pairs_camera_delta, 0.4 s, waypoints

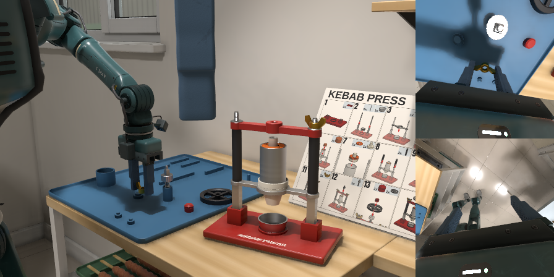R -8 -37 327, 2 97 24, 3 24 -97, 110. L -154 114 1089, 2 97 24, 69 16 -70, 43. Base. Camera 425, -2 -97 -24

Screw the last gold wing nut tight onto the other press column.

L: position x=+60 y=-88 z=-23 rotation rx=+0.4 ry=+7.3 rz=+1.9 grip=-10 | base forward=+0 left=+0 turn_left=+0.0
